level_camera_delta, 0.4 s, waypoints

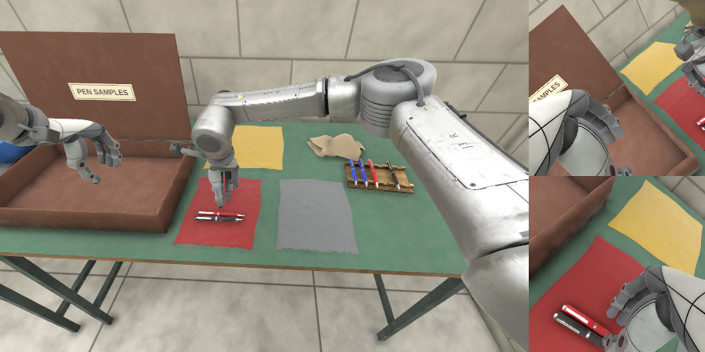R -117 493 423, -3 91 -42, 7 42 90, 20, tips 16 32 134, 26 69 135, 7 69 135, -11 43 71. L -348 339 379, 0 100 0, -14 0 -99, 39, tips 14 -23 134, 25 -78 136, 6 -78 135, -11 -79 131. Base. Camera 1372, 0 69 73, 100 0 0

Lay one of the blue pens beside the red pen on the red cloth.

R560470520505521494501t500500500i500499501m500500500r500500500 L501500500500499500501t500500500i500499500m500500500r500499500 B500500500
